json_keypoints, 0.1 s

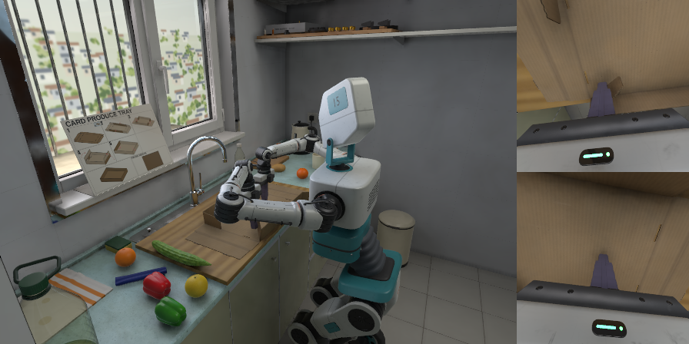R 460 -82 38, 0 1 -100, 0 -100 -1, 0. L 367 165 64, -16 1 -99, -1 -100 -1, 0. Base. Camera -258 1123 761, 49 -79 -37, -86 -52 -3
{"right": {"points": [459.6, -83.2, 157.9, 459.9, -72.4, 38.0, 459.9, -92.4, 37.8]}, "left": {"points": [385.6, 164.1, 182.8, 366.7, 154.9, 64.2, 366.8, 174.9, 64.3]}, "base": [0.0, 0.0, 0.000]}

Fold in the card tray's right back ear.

{"right": {"points": [460.0, -83.3, 148.8, 460.1, -72.8, 28.9, 460.0, -92.8, 28.8]}, "left": {"points": [367.0, 147.2, 181.7, 347.9, 137.2, 63.3, 348.1, 157.2, 63.3]}}
